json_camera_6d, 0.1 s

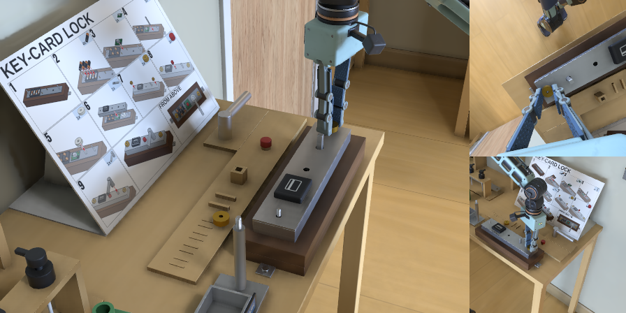R 164 -66 1113, 2 83 56, -63 45 -63, 24. Base. Camera 668, -3 -83 -56
{"arm": {"position": [0.164, -0.066, 1.113], "rotation": [0.777, 0.339, -0.531, -0.630, 0.449, -0.634], "gripper": 0.024}, "base": [0.000, 0.000, 0.000]}

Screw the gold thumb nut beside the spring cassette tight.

{"arm": {"position": [0.164, -0.067, 1.113], "rotation": [0.767, 0.340, -0.545, -0.641, 0.448, -0.623], "gripper": 0.015}, "base": [0.000, 0.000, 0.000]}
